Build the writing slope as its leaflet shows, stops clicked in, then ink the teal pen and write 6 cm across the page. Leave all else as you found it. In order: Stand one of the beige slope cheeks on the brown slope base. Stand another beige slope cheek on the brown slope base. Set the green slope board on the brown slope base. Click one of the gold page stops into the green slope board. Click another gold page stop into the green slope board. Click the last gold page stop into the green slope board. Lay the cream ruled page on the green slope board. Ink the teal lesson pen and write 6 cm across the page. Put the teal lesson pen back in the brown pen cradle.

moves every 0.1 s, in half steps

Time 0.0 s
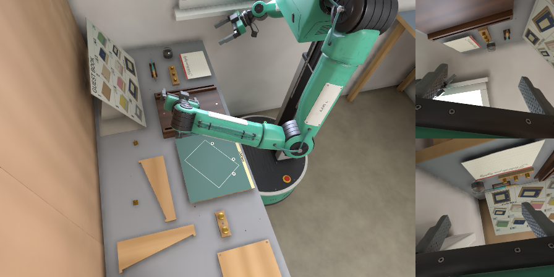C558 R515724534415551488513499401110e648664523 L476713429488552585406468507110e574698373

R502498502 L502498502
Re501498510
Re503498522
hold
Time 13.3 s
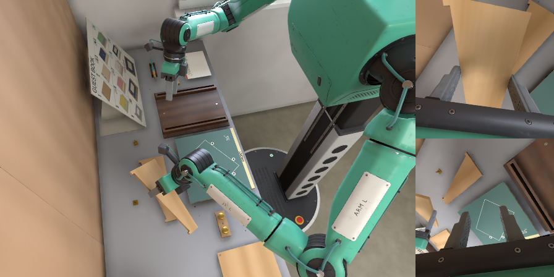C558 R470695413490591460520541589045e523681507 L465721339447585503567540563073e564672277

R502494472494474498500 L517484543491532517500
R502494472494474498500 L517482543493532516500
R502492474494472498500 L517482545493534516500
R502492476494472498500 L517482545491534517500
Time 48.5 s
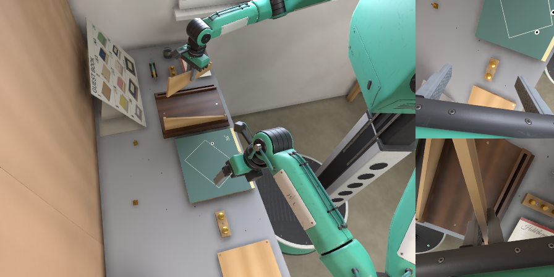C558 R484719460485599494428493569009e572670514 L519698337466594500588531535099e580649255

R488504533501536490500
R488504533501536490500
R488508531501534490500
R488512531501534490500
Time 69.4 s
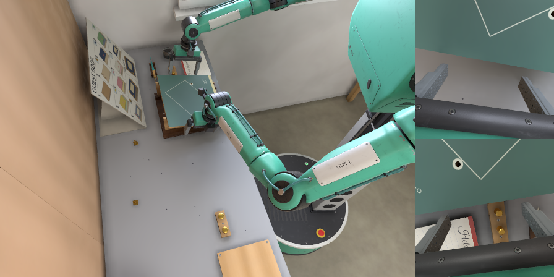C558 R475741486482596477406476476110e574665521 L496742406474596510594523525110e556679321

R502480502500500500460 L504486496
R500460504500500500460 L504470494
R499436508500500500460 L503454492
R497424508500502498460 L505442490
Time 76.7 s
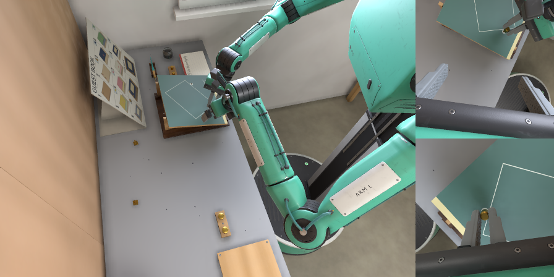C558 R506736436472592472406480529013e587677517 L511698397480591537587500549110e562677299

R502504498
R502504498
R500502498
R500502500
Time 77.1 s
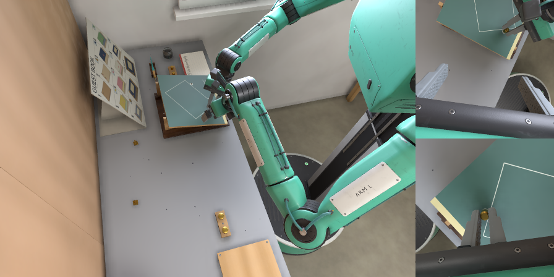C558 R506737435472592472406480528013e587678517 L511698397480591537587500549110e562677299

R500504500
R502504500
R502496498
hold
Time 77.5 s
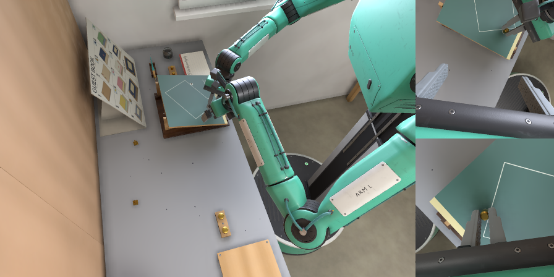C558 R506738435472592472406480529013e587678516 L511698397480591537587500549110e562677299

hold
R502498500
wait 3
R504492500
R504490500
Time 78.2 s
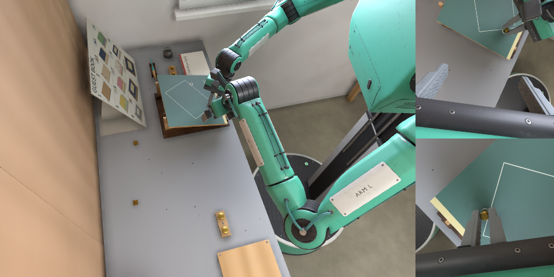C558 R506737436472592472406480529013e587678517 L511698397480591537587500549110e562677299

R504494500
R504500500
R502502500
R502504498
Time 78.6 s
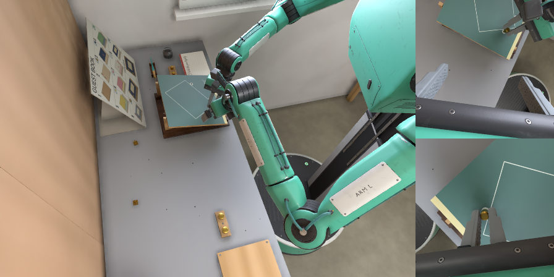C558 R506737436472592472406480529013e588678517 L511698397480591537587500549110e562677299

R502504498
R500504498
R500504500
R502504500
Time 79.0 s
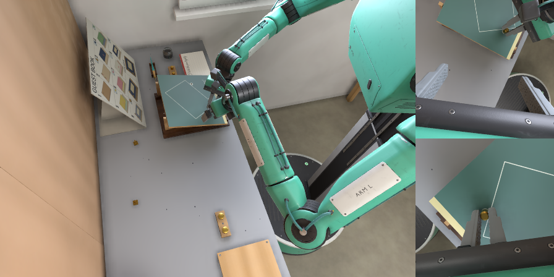C558 R506739436472592472406480529013e587678516 L511698397480591537587500549110e562677299

R502504500
R502504500
R502504500
R502498500
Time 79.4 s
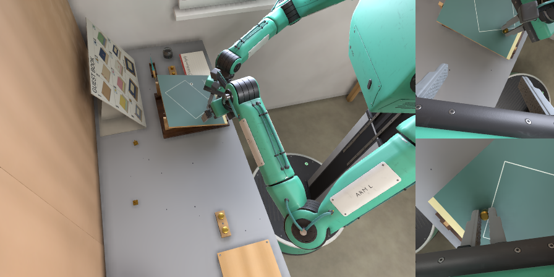C558 R506739436472592472406480529013e588678516 L511697397480591537587500549110e562677299

hold
hold
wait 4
R502502500
R502506498
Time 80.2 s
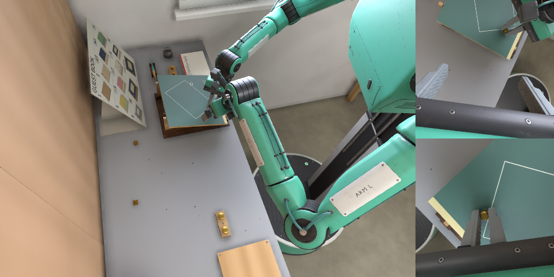C558 R506739436472592472406480529013e587678516 L511697397480591537587500549110e562677299

R500510498
R500512498
R498516498
R498518498
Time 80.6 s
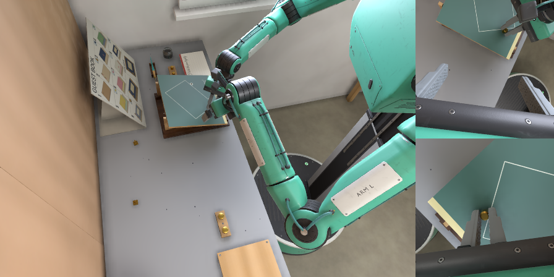C558 R506739435472592471406480529013e587678516 L512697397479591537587500549110e562677299

R502498500
hold
hold
hold
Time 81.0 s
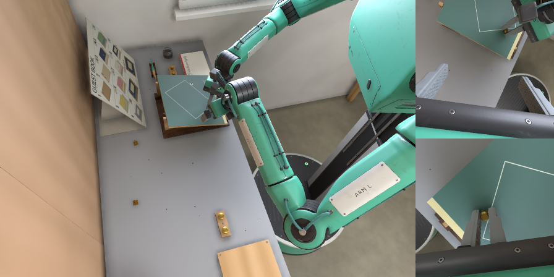C558 R506740435472592472406480529013e587678516 L511698397480591537587500549110e562677299

hold
hold
R504496500500500500513
hold
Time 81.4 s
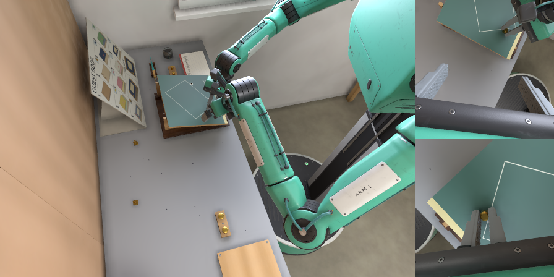C558 R506740435472592472406480529019e587678516 L511697397480591537587500549110e562677299

hold
hold
R504492500
R506476500
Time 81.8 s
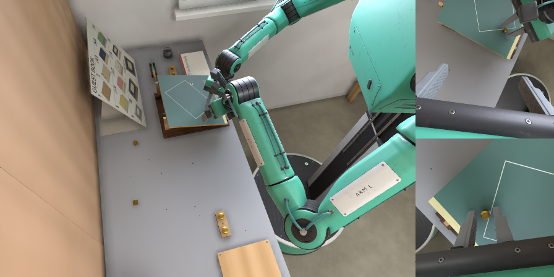C558 R506739436472592472406480529026e588678516 L511698397480591537587500549110e562677299

R508456503
R507436512500504500500
R496436530500510498500
R472454556500520494500
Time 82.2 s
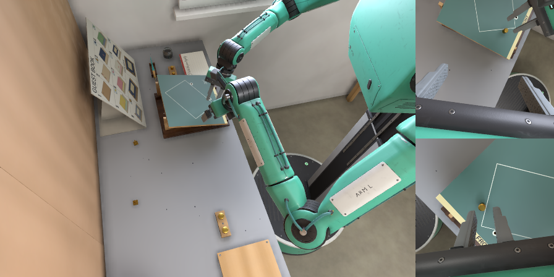C558 R507728439472592473407481532026e587674521 L511697397480591537587500549110e562677299

R451476575499528490500
R439490582497530490500
R437496584497530492500
R439498584499532492500
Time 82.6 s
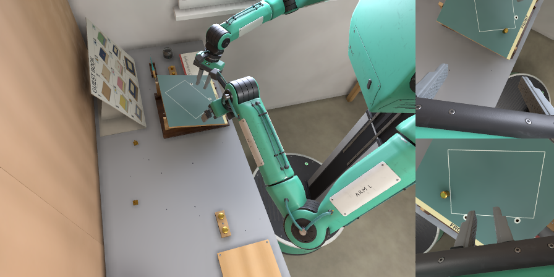C558 R494725456473593477415488551026e585670524 L511698398480591537587500549110e562677299

R441496584499532492500
R441498582499532492500
R439498582499530492500
R439498582499530490500
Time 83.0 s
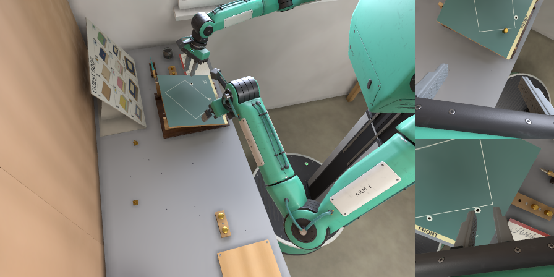C558 R481725474474595482429494570026e580668523 L511697398480591537587500549110e562677299

R439498582501532492500
R441502580501530492500
R447518576499528492500
R456544561500524494500
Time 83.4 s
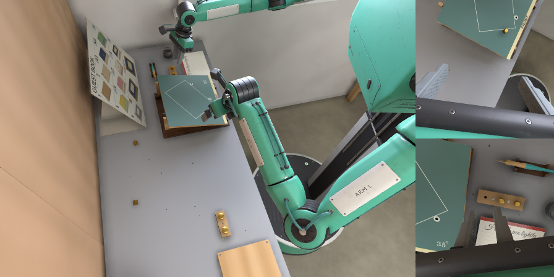C558 R468726492478597487445499584026e572665519 L511697398480591536587500549110e562677299

R471568542502518496500
R487582519
R500578504
R504566498
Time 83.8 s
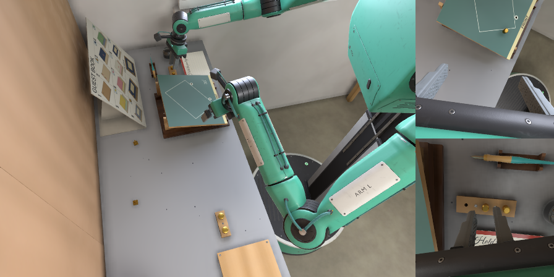C558 R464743498479597488452501588026e566668511 L511698398480591536587500549110e562677299

R504548498
R504534496
R504522498
R502510498
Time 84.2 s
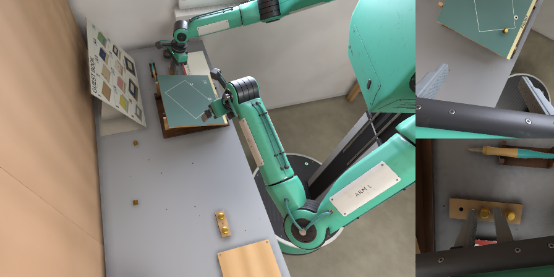C558 R464751498479597489452500588026e565670507 L511698398480591537587500549110e562677299

hold
R502496498
hold
R504496498500500500474
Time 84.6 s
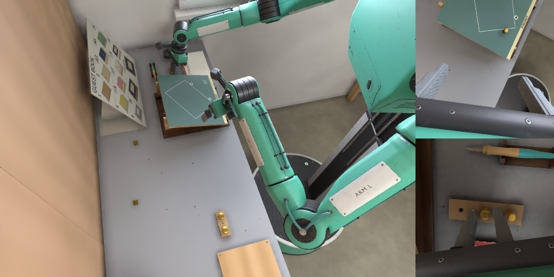C558 R464752498479597489452500588024e565670507 L511698398480591537587500549110e562677299

hold
R502498500
hold
R502490498
R502474498
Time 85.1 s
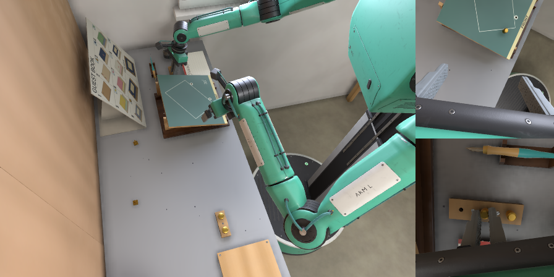C558 R464751498479597489452500588013e565670507 L511698397480591537587500549110e562677299

R502454500
R502434498
R506418496
R513406487498500502500e515478541
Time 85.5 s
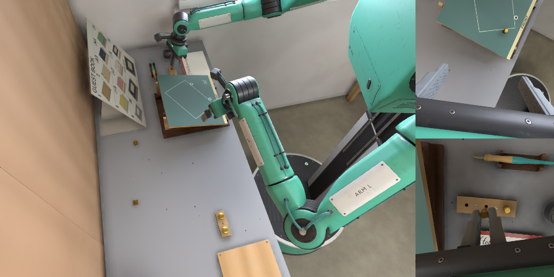C558 R464738498479597489452500588013e568668513 L511698398480591537587500549110e562677299

R530416472498500504500
R553444448498500506500
R568470431497500508500
R575490425497500510500
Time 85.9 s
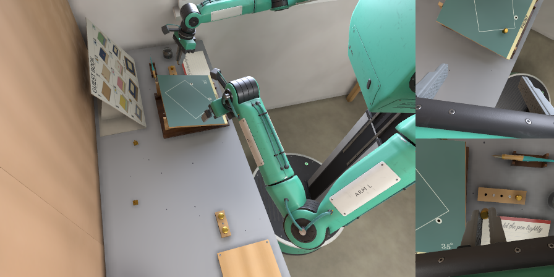C558 R474726488474596488453498588013e578667522 L511698398480591537587500549110e562677299

R577498423497498510500
R577502421497498510500
R575500423497500510500
R577500423497500510500
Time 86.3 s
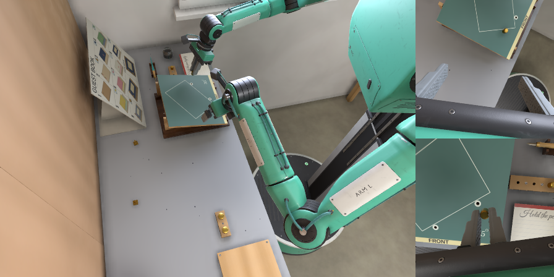C558 R490726472466593486453496588013e590671525 L511698398480591537587500549110e562677299

R577500423497498510500
R577500425497498510500
R568510431497500508500
R548528443498500506500
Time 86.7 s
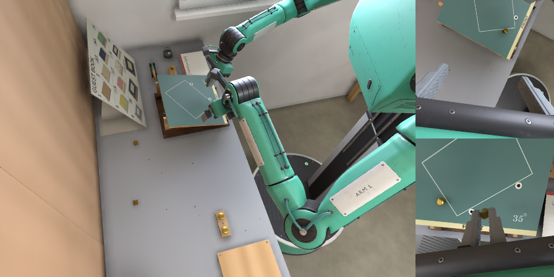C558 R505727457460590484452494588013e600676525 L511697398480591537587500549110e562677299

R527538460498500504500
R509536481
R500526494
R498510498
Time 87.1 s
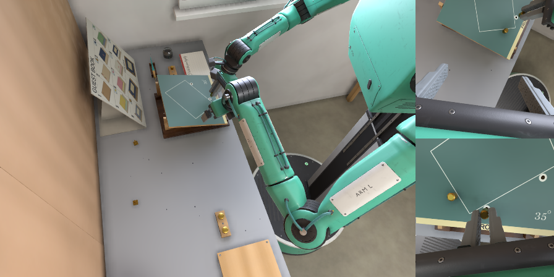C558 R508735452458589483453494588013e602680521 L511698397480591537587500549110e562677299

hold
hold
R502498500
R500502500
R500506500
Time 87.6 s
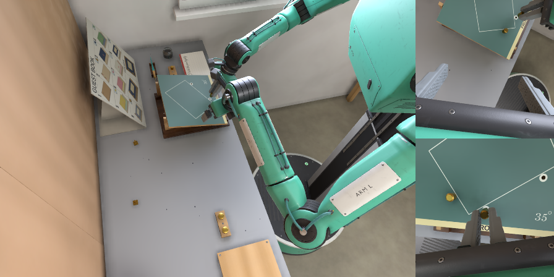C558 R508735452458589483453494588013e602680521 L511697398480591537587500549110e562677299

R498508500500500502500
R498508500
R500506498
R500504498
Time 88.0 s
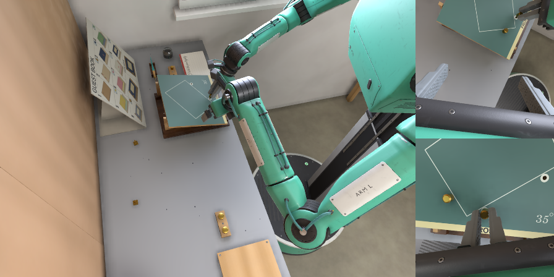C558 R507737452458589483453494588013e602681520 L511698398480591537587500549110e562677299

R500504498
hold
R502502498
R502504498
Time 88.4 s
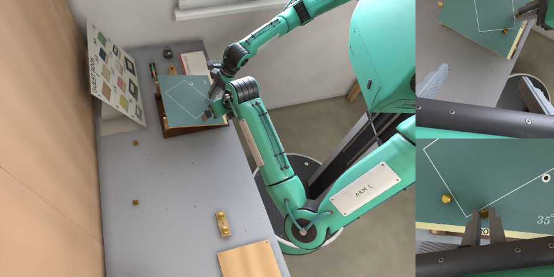C558 R507738452458589483453494588013e602681520 L511698397480591537587500549110e562677299

R502498500
hold
hold
hold
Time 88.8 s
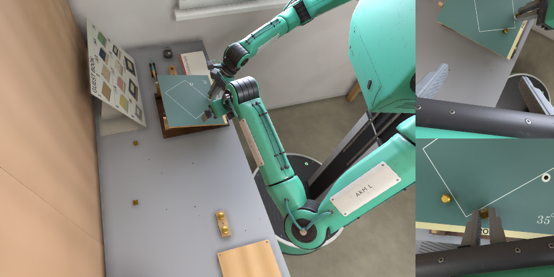C558 R507738452458589483453494588013e602681520 L511698397480591537587500549110e562677299

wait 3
R504496498
R504492498
hold
R502498498
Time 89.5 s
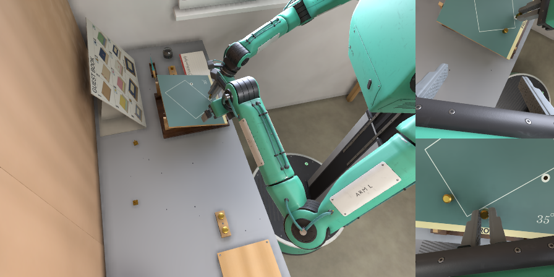C558 R507737452458589483453494588013e602681520 L511698398480591537587500549110e562677299

R502502498
R502502498
R502504498
R500504498
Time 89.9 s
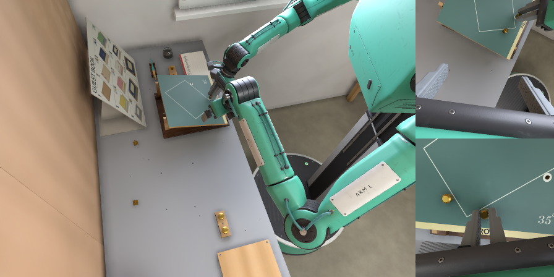C558 R507739452458589483453494588013e602681520 L511698398480591537587500549110e562677299

R500502498
R500502498
R500504500
R500504498
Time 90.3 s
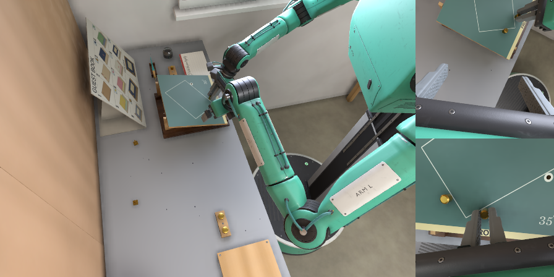C558 R507740452458589483453494588013e602682519 L511698398480591537587500549110e562677299

R502504498
R502498498
hold
hold
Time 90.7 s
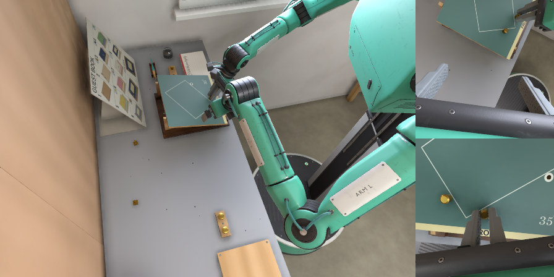C558 R507740452458589483453494588013e602682519 L511698398480591537587500549110e562677299

R502498500
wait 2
R502500498
R502502498
R500506498
R500510498
R500512498
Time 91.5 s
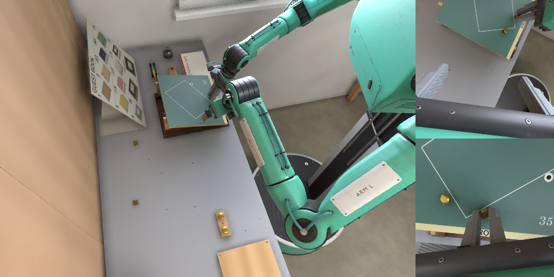C558 R507740452457589483453494588013e602682519 L512697398479591537587500549110e562677299

R498516498
R498518498
R500498498
hold
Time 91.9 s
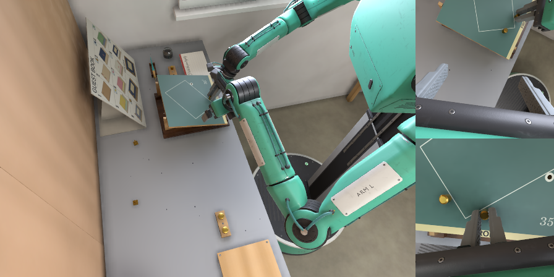C558 R506740452457589483453494588013e602682519 L511698397480591537587500549110e562677299

R502494498
hold
hold
hold
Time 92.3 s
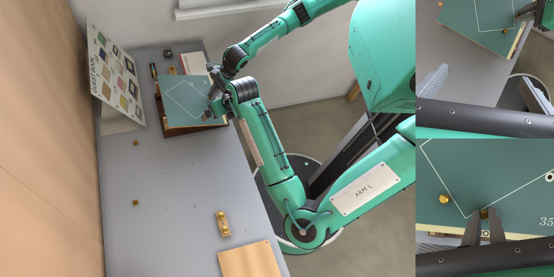C558 R506740452458589483453494588013e602682519 L511697397480591537587500549110e562677299

R502496500500500500513
hold
R504498500
hold
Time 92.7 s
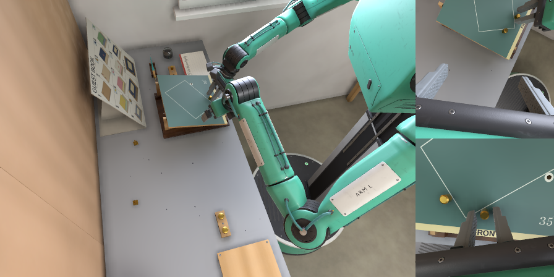C558 R506740452458589483453494588026e602682519 L511697397480591537587500549110e562677299

R502498500
R506482500
R508462501
R507442512500502500500
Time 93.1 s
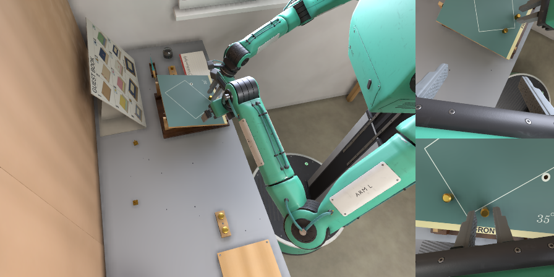C558 R507736452458589483453494588026e602681521 L511698397480591537587500549110e562677299

R498428524500508498500
R471444548500518494500
R444470570499526490500
R431490583499530490500
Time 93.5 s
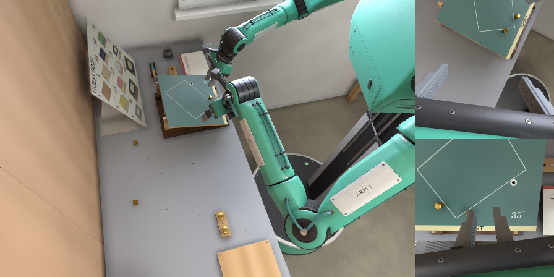C558 R501725462460591488463496593026e599677524 L511697397480591537587500549110e562677299

R427494583499530490500
R429494583499530490500
R429494583499530490500
R429496581501530492500
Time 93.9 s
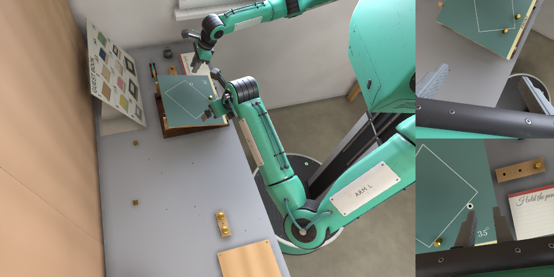C558 R486725480465594495485499599026e590674522 L511697398480591537587500549110e562677299

R427496581501532492500
R429496581499530490500
R431500581499530490500
R435518576501528492500
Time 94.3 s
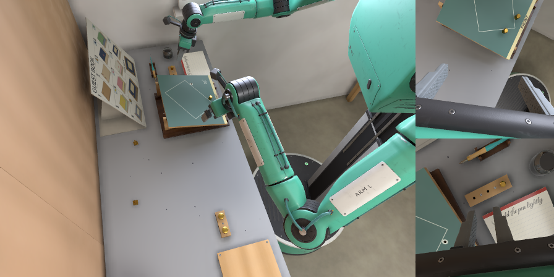C558 R470725498472596502507501600026e577671517 L511698398480591536587500549110e562677299

R444544564502524494500
R465570540502516496500
R487588517
R500582502502502502500
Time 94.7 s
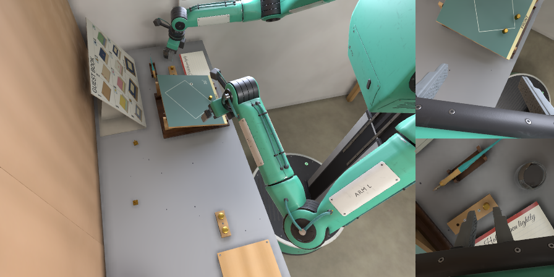C558 R461739508477597505520500598026e567670508 L511698398480591536587500549110e562677299

R504564500
R504546498
R504534498
R504518498
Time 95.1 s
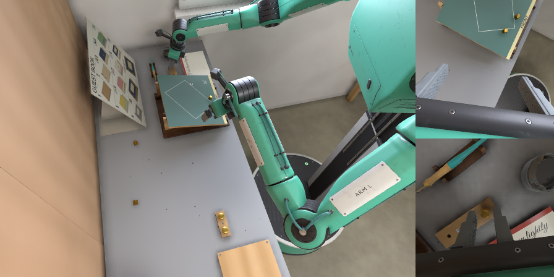C558 R461751508476597505520500598026e565672503 L511697398480591536587500549110e562677299

hold
hold
hold
R502496498500500500474
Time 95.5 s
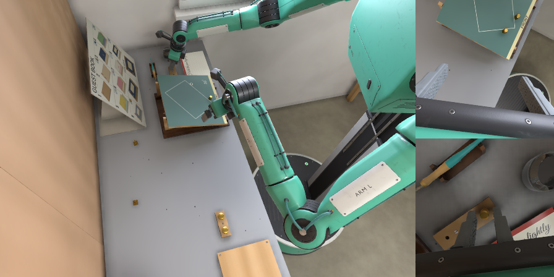C558 R461751508476597505520500598026e565673503 L511698398480591537587500549110e562677299

hold
hold
hold
hold
R502484500
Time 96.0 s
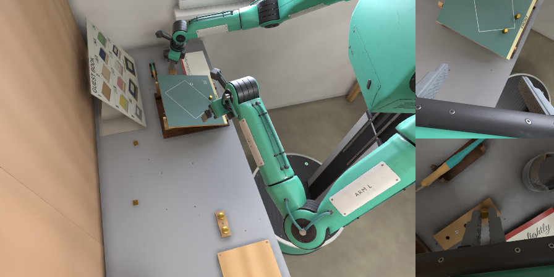C558 R461751508476597505520500598012e565673503 L511698398480591537587500549110e562677299

R502468500
R502448498
R504434498
R506420494e506482532
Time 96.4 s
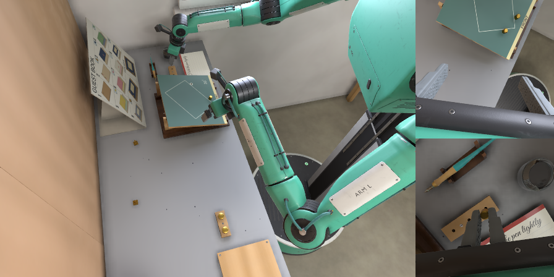C558 R461742508475597505520500598012e567672507 L511698398480591537587500549110e562677299

R511412487
R526420466498500504500
R542442443497500510500
R553466428497500512500
